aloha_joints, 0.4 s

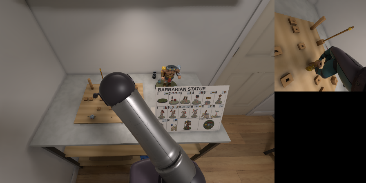R joints -46 52 -19 83 -12 11 16, 617 315 70, 12 -22 -97, 87 49 0, 15, tips 15 26 124, 15 67 125, 7 44 68, -10 40 60, -21 40 55. Torso joints 716. Base. Camera 21 154 759, 66 -2 -75, -3 -100 0
[-0.804, 0.908, -0.333, 1.443, -0.218, 0.198, 0.278, 0.15, 0.015, 0.026, 0.124, 0.015, 0.067, 0.125, 0.007, 0.044, 0.068, -0.010, 0.040, 0.060, -0.021, 0.040, 0.055, 0.716, 0.000, 0.000, 0.000]

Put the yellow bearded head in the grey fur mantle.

[-0.787, 0.836, -0.312, 1.445, -0.224, 0.259, 0.248, 0.00, 0.017, 0.046, 0.118, 0.018, 0.047, 0.118, 0.007, 0.044, 0.065, -0.010, 0.041, 0.057, -0.021, 0.041, 0.052, 0.716, 0.000, 0.000, 0.000]
